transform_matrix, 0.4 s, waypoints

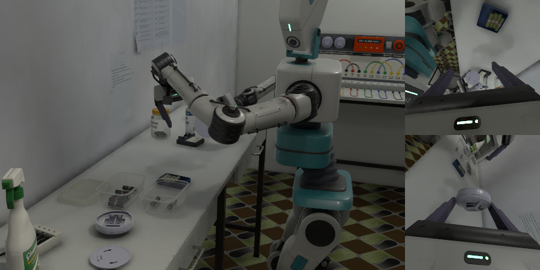R 426 -109 121, 52 81 -28, 60 -11 79, 102. L 426 182 220, -11 -60 -79, 95 17 -26, 116. Base. Camera 1 1657 648, 23 -92 -30, -97 -25 2
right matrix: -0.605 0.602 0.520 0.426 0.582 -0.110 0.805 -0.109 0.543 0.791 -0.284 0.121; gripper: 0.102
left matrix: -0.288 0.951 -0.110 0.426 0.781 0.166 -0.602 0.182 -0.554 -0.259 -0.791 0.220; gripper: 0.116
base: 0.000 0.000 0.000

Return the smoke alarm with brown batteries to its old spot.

right matrix: -0.691 0.419 0.589 0.432 0.709 0.232 0.666 -0.218 0.143 0.878 -0.457 0.122; gripper: 0.092
left matrix: -0.288 0.951 -0.111 0.426 0.781 0.167 -0.602 0.181 -0.554 -0.260 -0.791 0.220
